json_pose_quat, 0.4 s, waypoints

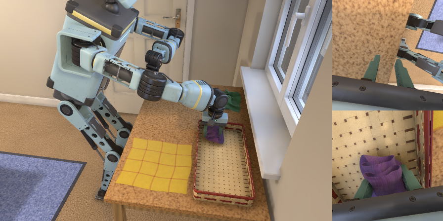R 632 -240 777, 1 0 -100, -100 0 -1, 55. L 280 5 831, -12 0 -99, -99 0 12, 34. Base. Camera 538 -1200 1561, -11 82 -57, 99 15 2
{"right": {"position": [0.632, -0.240, 0.777], "rotation": [0.004, -0.707, 0.707, -0.003], "gripper": 0.055}, "left": {"position": [0.280, 0.005, 0.831], "rotation": [0.043, 0.705, -0.707, -0.040], "gripper": 0.034}, "base": [0.000, 0.000, 0.000]}

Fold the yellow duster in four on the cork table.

{"right": {"position": [0.635, -0.240, 0.778], "rotation": [0.004, -0.706, 0.708, -0.001], "gripper": 0.080}, "left": {"position": [0.279, 0.005, 0.831], "rotation": [0.045, 0.706, -0.706, -0.038]}}
